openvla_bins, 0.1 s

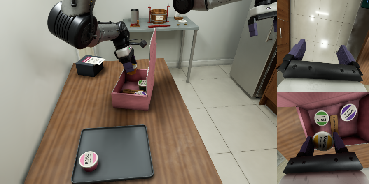R -35 -124 909, 33 80 49, -18 57 -80, 57. L 543 -261 808, 19 96 18, -98 19 1, 94. Base. Camera 1401, -1 -82 -58

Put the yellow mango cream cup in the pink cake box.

128 134 132 128 128 128 151 128 128 128 128 128 128 255 128 128 128
